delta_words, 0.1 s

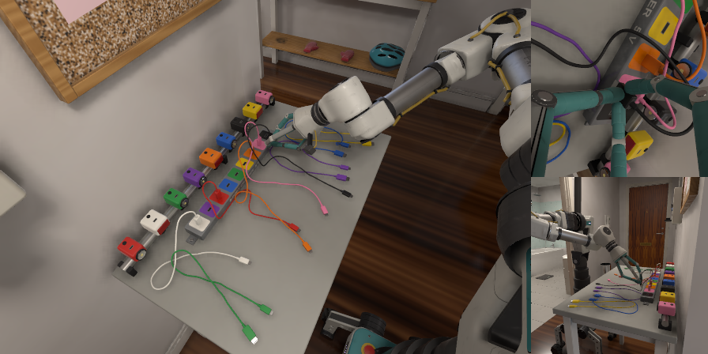R -3 618 615, -56 76 32, -67 -65 37, 6, tips 0 -1 197, 12 6 199, -12 6 198. Base. Camera 681, -3 79 62, 100 4 0

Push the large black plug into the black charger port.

R left 7 down 26 away 1 tipaway 2 tipleft 3 close 6t500502499i481497493m518496493 B500500500
